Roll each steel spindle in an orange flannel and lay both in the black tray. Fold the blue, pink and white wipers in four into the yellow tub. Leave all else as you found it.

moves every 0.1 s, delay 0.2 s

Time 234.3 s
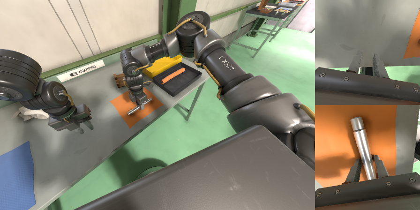C551 R473626351500600500567500426034e529531351 L423606304500600500588500547030e376508275 E478552

R502489502 L514503508500482500500
R502488501500501500500 L515503508500482500500
R503489501 L515503508500482500500
R505490502 L514503508500482500500
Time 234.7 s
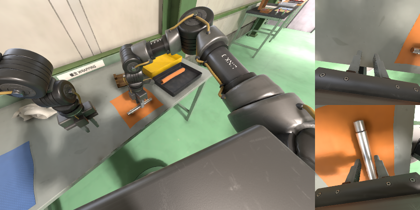C551 R474622352500600500567500425034e530528351 L428607307500600500576500565030e380509280 E478552

R508492502 L514503508500482500500
R509495502 L514503509500482500500e514501511
R511498502 L515502509500482500500
R511500502 L514502508500483500500
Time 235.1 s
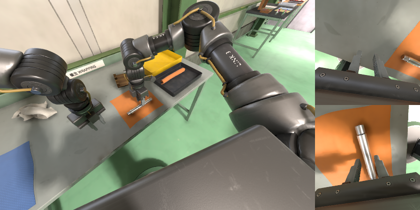C551 R476618353500600500566500425034e533526351 L434609310500600500556500583030e385511285 E478552

R511500501 L514503508500483500500
R511500501500500500497 L514503508500482500500
R512500502 L514503508501482500500
R512500502 L515503508501482500500
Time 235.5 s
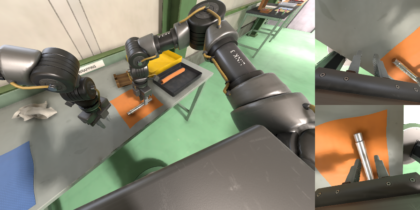C551 R480618353500600500566500425034e537525352 L440610314500600500533500594030e391512289 E478552

R512500501 L515503509500482500500
R511500501 L514503508500482500500
R511500501 L513503508500482500500
R511500501 L514503508500483500500e515502508
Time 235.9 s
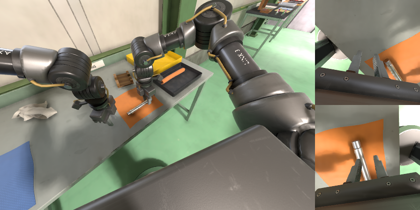C551 R485618354500600500566501425031e542525353 L446611317500600500507500600030e396514293 E478552

R512500502 L514503509500483500500
R512500502 L515502509500482500500
R511502502 L515503508500482500500
R510503501e508498500 L514503508500482500500
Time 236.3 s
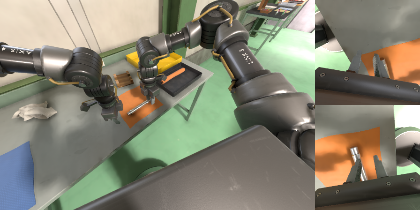C551 R490618354500600500566500425031e547525354 L452613321500600500482500598030e402516297 E478552

R508506500 L515505509500482500500
R506508500 L517508510500482500500
R504510501 L519511512500483500500
R501511501 L519513513501483500500
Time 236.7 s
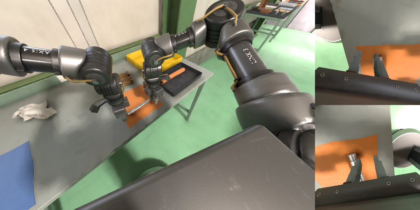C551 R494619355500600500566501425031e550525354 L458614324500600500456500590030e408519300 E478552

R500511500 L516518510501487500500
R500509499 L510521506500491500500
R499506500 L504519502
R499505500 L501515501e504509503
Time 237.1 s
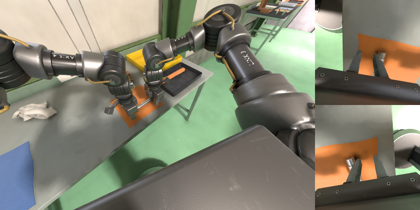C551 R495624355500600500566500425031e550528355 L466620329500600500436500577030e416525304 E478552

L500508500e501502501
hold
hold
R500500500
